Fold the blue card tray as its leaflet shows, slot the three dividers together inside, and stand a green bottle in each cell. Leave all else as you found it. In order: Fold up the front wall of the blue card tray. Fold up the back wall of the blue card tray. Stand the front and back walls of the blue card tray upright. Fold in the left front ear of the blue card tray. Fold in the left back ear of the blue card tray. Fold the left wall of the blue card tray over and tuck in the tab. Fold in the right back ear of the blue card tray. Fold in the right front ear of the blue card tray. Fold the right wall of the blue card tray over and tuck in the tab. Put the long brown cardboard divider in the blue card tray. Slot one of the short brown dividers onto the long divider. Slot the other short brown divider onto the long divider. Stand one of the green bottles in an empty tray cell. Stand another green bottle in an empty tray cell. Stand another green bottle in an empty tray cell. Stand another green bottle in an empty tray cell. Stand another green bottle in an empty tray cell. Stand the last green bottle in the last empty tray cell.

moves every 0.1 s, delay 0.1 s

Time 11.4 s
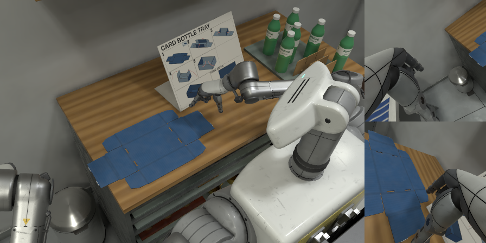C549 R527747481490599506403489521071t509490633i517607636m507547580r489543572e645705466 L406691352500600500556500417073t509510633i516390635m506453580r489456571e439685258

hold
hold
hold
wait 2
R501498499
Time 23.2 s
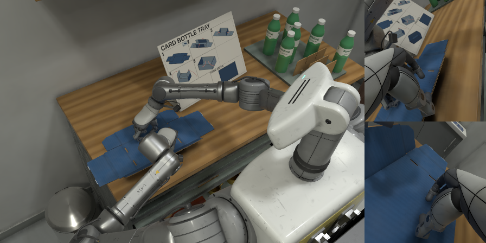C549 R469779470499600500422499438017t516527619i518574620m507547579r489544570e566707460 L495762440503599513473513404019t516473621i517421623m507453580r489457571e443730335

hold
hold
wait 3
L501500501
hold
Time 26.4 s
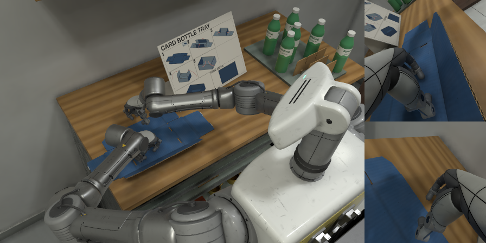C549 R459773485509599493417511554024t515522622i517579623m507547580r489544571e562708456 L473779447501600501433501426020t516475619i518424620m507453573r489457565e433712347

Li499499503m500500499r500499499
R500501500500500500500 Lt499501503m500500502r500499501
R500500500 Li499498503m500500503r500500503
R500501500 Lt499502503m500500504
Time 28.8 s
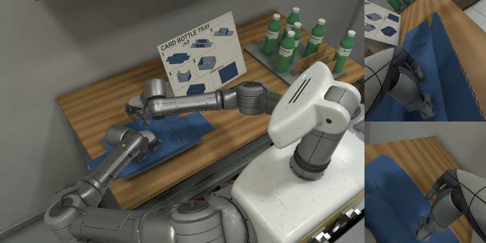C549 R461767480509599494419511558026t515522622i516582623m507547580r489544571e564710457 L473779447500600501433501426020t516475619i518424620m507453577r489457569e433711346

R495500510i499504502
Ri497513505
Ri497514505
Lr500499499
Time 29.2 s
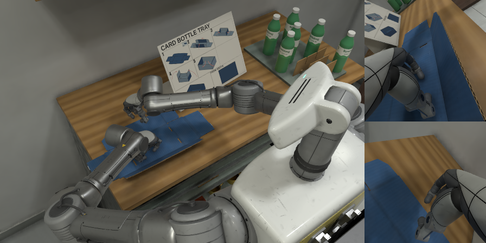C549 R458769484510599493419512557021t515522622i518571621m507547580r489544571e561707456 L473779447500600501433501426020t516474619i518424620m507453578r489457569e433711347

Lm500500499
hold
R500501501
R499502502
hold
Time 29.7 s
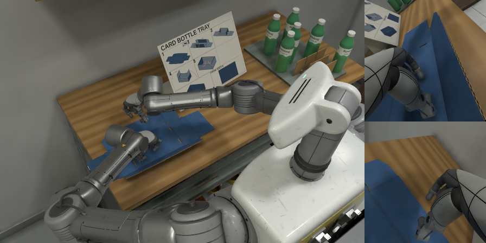C549 R458769485509599493419512557024t515522622i517579624m507547580r489544571e561707456 L473779447500600501433501426020t516474619i518424620m507453577r489456568e433711347

hold
hold
R502516500
R504530499
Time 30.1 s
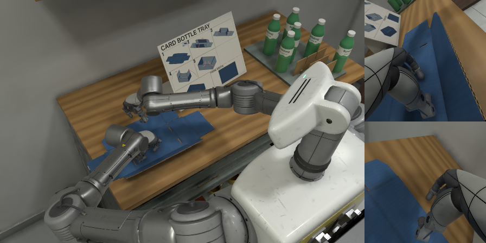C549 R458769485509599493419512557024t515522622i517579624m507547580r489544571e560707456 L473779447500600501433501426020t516474619i518424620m507453577r489456568e433711347

R507525493
R509508488
R510492488501498500500
R509482488500496500500
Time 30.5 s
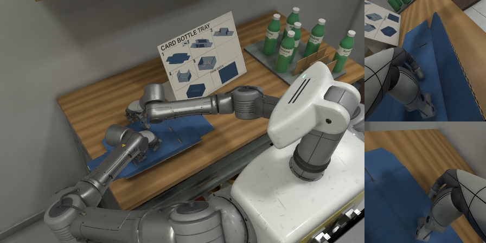C549 R460777482509599493419512557025t515522622i517580624m507547580r489544571e563712454 L473779447501600501432501426020t516474619i518424620m507453577r489456568e433711347

R509479490500492500500
R509481490499489500500
R510483489499487500500i501495499e514490514
R511484487499487500500i501493498
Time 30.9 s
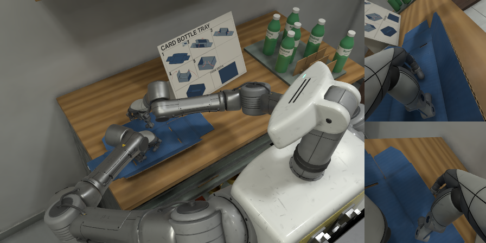C549 R464770478510599495414511549027t515522622i516583625m507547580r489544571e569711459 L473779447501600501433501426020t516475619i518424620m507453577r489456568e433711347

R512488486500487500500
R513491485500487500500i501492498
R513495484499487500500i501493498
R511498487499488500500i501493498 Lm500500501
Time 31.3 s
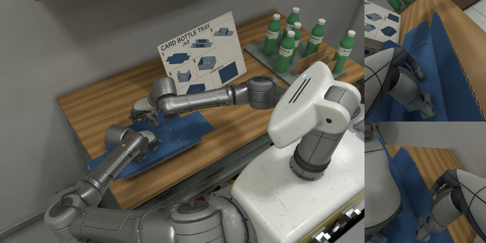C549 R468765473510599497407511534026t515522622i516582624m507547580r489544571e576708464 L473779447500600501433501426020t516475619i518424620m507453577r489456568e433711347

R500499503i501493498
R488499521499497499500
R480501531
R480502531500500500500 Lr500501501
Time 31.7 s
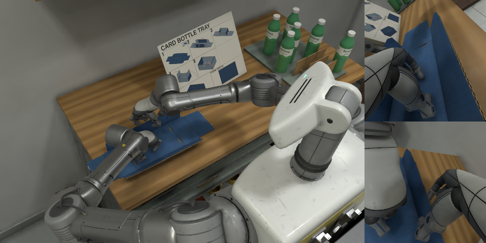C549 R469764473511599498403511521024t515522622i517577623m507547580r489544571e576706465 L473779447500600501433501426020t516475619i518424620m507453577r489456568e433711347

R488491520i500499499
R497477508501502501500
R506470501500508501500i500503501
R510472498500514500500i499504502e511492509
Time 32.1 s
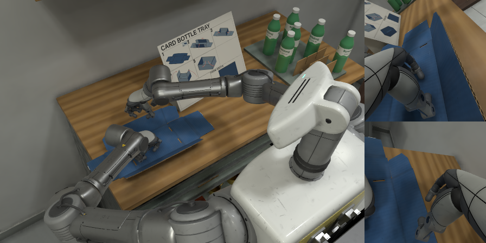C549 R464760481511599497403512522022t515522622i518575622m507547580r489544571e570702465 L473779447500600501433501426020t516475619i518424620m507453577r489457569e433711347

R508484499500511500500
R503495500
Ri500501500
hold
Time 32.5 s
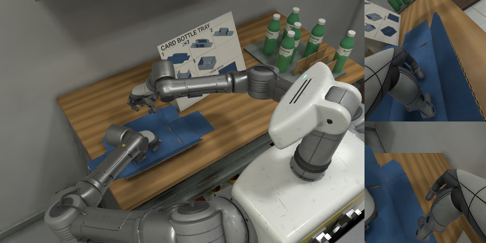C549 R467753480510599496407511535024t515522622i517578624m507547580r489544571e574700467 L473779447500600501433501426020t516475619i518424620m507453577r489457569e433711347

Ri500501500
Rt499495504i500510502m499501505r500500501
Rt496479509i501530501m498513523r499500514
Rt493460506i503542497m498548540r497526542
Rt492449492i506551486m500577531r495575545
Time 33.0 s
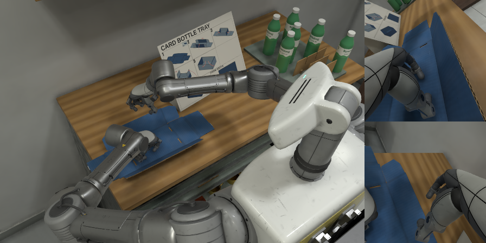C549 R467753480510599496407511535038t514516627i517591626m506549588r489543575e573700467 L473779447500600501433501426020t516475619i518424620m507453577r489457569e433711347

Rt495459484i507534487m501581507r497591523
Ri505519490r502567498
Rt499490491r504528490
Rt500497496i501502499m501506497r503513492
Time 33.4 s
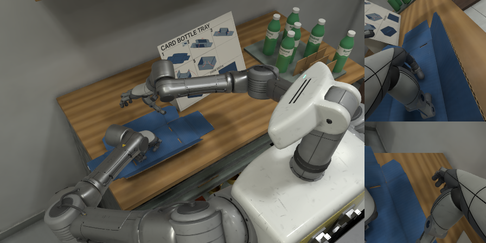C549 R467753480510599496407511535103t506467621i523639614m506630618r485622619e573700467 L473779447500600501433501426020t516475619i518424620m507453577r489457569e433711347

Rt500503503i503496505m500496506r497496506
Rt500503504m501496506r495496506
Rt500502503i502496505m500496506r496496506
Rt500501502i501500501m500496506r498500502
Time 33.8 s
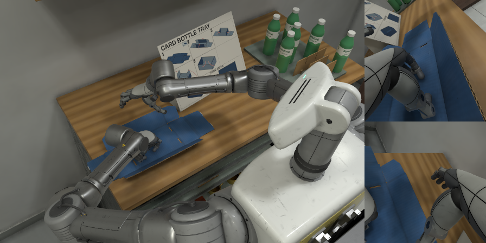C549 R467753480510599496407511535103t506463617i526640614m506640616r487636615e573700467 L473779447500600501433501426020t516475619i518424620m507453577r489457569e433711347

Rt500502502i500502500m500496506r499501501
Ri500503499m500495506r500502500
Rt500503503i500503499m500492506r500503500
Rt500502502i500504498m500491505r500504499
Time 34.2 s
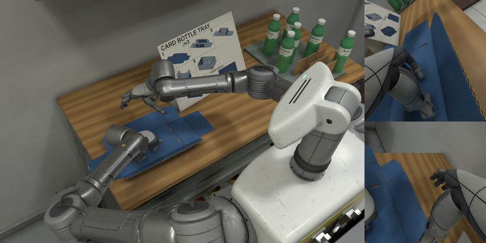C549 R467753480510599496407511535103t506466621i527640616m507634624r483635618e573700467 L473779447500600501433501426020t516475619i518424620m507453577r489457569e433711347

Ri500504498m500490505r500504499
Ri500504497m500490504r499504498
Ri501504497m500490504r499504498
Ri501504497m500490504r499504498
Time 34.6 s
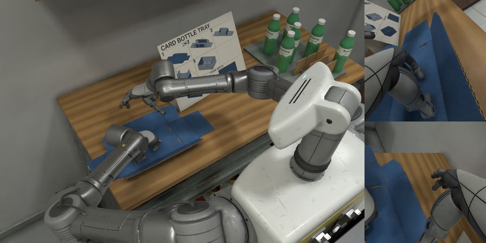C549 R467753480510599496407511535103t506470624i527645614m506622631r483641617e573700467 L473779447500600501433501426020t516475619i518424620m507453577r489457569e433711347

Rm500490503r500504498
R501500500500502499500i500502498r500504498
R506500498498508497500i500501499m500496501r500504498
R511499495496514495500r500504498
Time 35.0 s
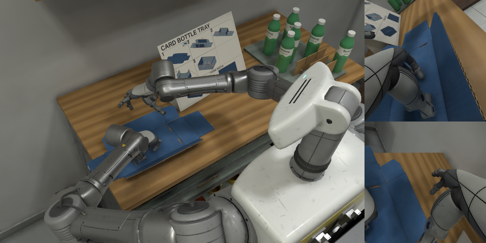C549 R467753480511599496407511536103t506470624i528649611m506610635r482646614e573700467 L473779447500600501433501426020t516475619i518424620m507453577r489457569e433711347

R514500494495518494500r500504497
R514500495495519494500
R514500495495519494500
R515500495495518493500
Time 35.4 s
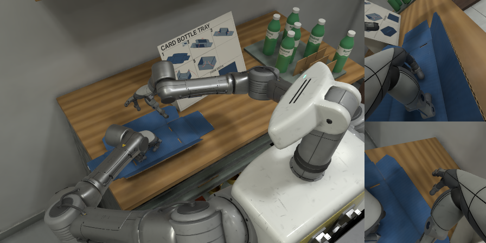C549 R472752478516598487419520555103t506470624i528650610m506609635r482651611e574701467 L473779447500600501433501426020t516475619i518424620m507453577r489457569e433711347

R515500494495518493500
R514501494496518493500
R512504495496516494500
R510508496496513495500
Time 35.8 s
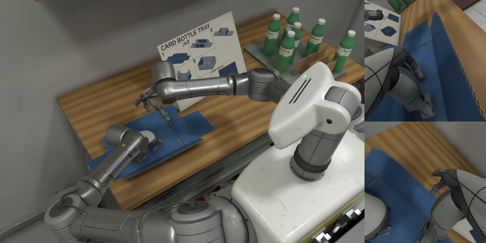C549 R478752475519595475439531573103t506470624i528650610m506609635r482652610e574702466 L473779447500600501433501426020t516475619i518424620m507453577r489457569e433711347

R507515497498508497500e499505497
R503521499e500507497
R501525500e500509495
R502524498
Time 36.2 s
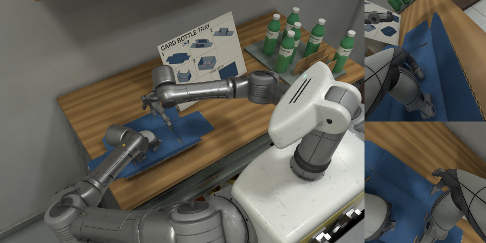C549 R481756473520593470450536579103t506470624i528650610m506609635r482652610e574705465 L473779447500600501433501426020t516475619i518424620m507453577r489457569e433711347

R506514491
R511503483
R515493478
R517490474500500501500i500497504
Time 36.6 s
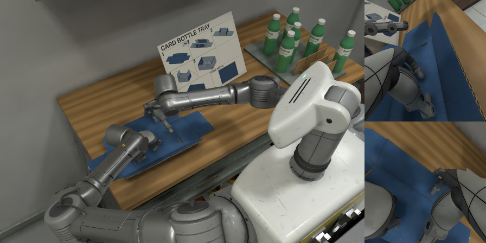C549 R483763471520593470450535579103t506470624i528651609m506609635r482652610e577709464 L473779447500600501433501426020t516475619i518424620m507453577r489457569e433711347

R518497472503500502500i500494507r499496504
R518506472506500504500i499493508r499494506
R516515475509500505500i499492508r499494506e518517496
R514521480511500506500i500497503
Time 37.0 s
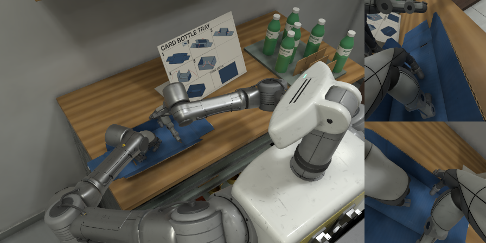C549 R490761459514596477448527581103t506470624i528651609m506609635r482651611e585713464 L473779447500600501433501426020t516475619i518424620m507453577r489457569e433711347

R508521488512500507500i500502497r500499501
R503519496512500507500i500504495r500502497
R495511507507500504500i500504495r500505495
R489502517i500503497r501505495
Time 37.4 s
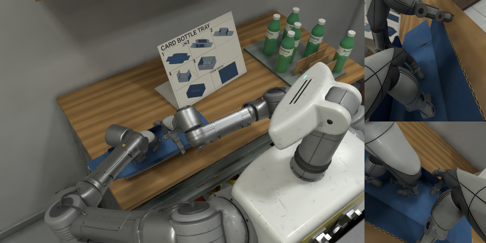C549 R493768455503600496446505584103t506470624i528651609m506609635r482650611e591720462 L473779447500600501433501426020t516475619i518424620m507453577r489457569e433711347

R486496522497500499500t500499499i500499501
R486495523496500498500t500502501i500495506r502499501e489486507 L500516496
R490501516495500497500t500504503i500491510r501496504 L500506497
R496507507495500497500t501508506i500491509r500497503 L500495497
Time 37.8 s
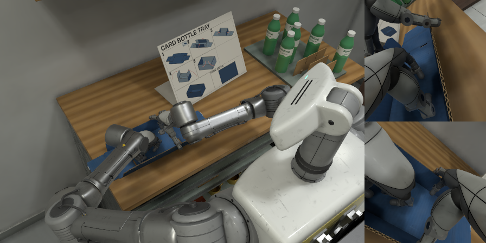C549 R489766462504600494446507584103t506465620i528653607m506609635r483655607e587717463 L473779447500600501433501426020t516475619i518424620m507453577r489457569e433711347

R501510500496500498500i501489510r499498502 L500483498500500500500
R504513496497500498500t501506504i501491509r498497503 L498472498502501501500
R504512496498500498500 L491464492505504503500t500502500i500499500m500500503r500500502
R504513496498500498500t499493495i500501499r500500501 L482462485507506505500
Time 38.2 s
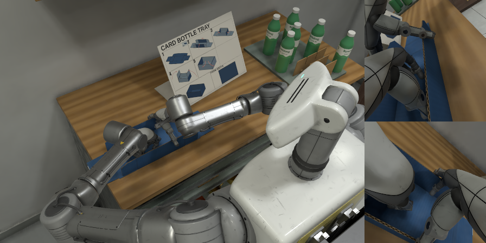C549 R487767464507599489447513584103t507473626i528650610m506608636r483652610e586716464 L473775446500600500432501426022t515476622i517422623m507453578r489457569e431709346

R503513497498500498500i499499501m500501500r500501500 L476464479508507506500r500500502
Ri499497502m500502499r501500500 L474467475509508506500
Rt500501501i499494506r501498501 L475478471511509505500
Ri499491509m501502499r501499500 L477490467513509503500
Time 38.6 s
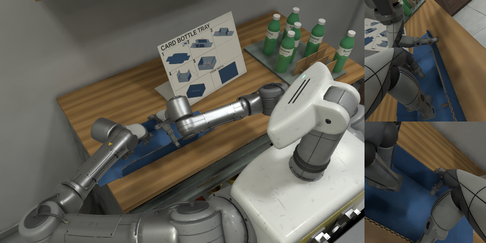C549 R488768463507599489447513584103t506466620i528654606m506608636r481656607e586716463 L465759440493599512426503433024t515478622i517421623m507453580r489457571e424699333

Rt500503503i500493508r502496503 L478500462514509502500
L478505461514509502500
Rt500502501i501494506m500499501r500496505 L481506466512509501500
Ri500491509m500501501r499496505 L485505473509507501500
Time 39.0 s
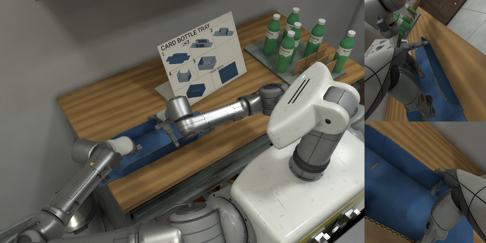C549 R488768463507599489447513584103t506469624i528654606m506608635r483652609e586716463 L454755424491594534417512446025t515478622i517421623m507453580r489457571e421693312

Rt500498499i501490510r498496505 L492503485505504501500
Rt500501501i501489510m500503500
Rt500503502i501488510m500504498r498495505
R503511499t500503502m501506497r499495504
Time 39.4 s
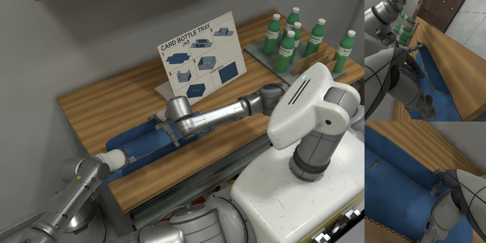C549 R488767463507599489447513584103t506468623i528651609m506607637r482652611e586716463 L450756417492590543413515453025t515478622i517421623m507453580r489457571e421690303

L500502500500500499500
Rt500501501i500502499m500505499r501501499 L498511497504501498500
Rt500501501i500500501m500508499r501502498 L496522495508503497500
Rm500510499r501503497 L495532496509504497500
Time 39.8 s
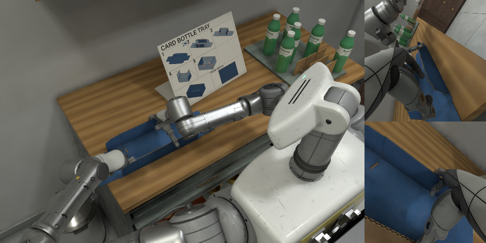C549 R488768463507599489447513584103t506468623i528650610m506606635r482651611e586716463 L449758417494589545413517454025t515478622i517421623m507453580r489457571e421691302

Ri500494506m501510498r501500500 L495534502509503498500e511531500
Rt500499499i500492508m501507498r501498503 L492524513506502499500
Ri501491509m501504498r500494506 L488510523
L489501529
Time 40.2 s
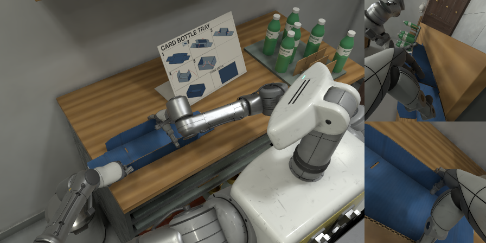C549 R488768463507599488447514584103t506469623i528654606m506612635r483655607e586716463 L447769417499583555412525460025t515478622i517421623m507453580r489457571e425703302

Rt500502502i500496505m500496500r499495505 L494497531498500500500i500499501
Rt500504503i500494507m500496500r499494505 L502494529493498500500
Ri500492508m500495501r498493507 L508492525487496500500e491482536
Rt500502501i500489511m500498501r499493507 L511492518484496501500i499499500e490476535
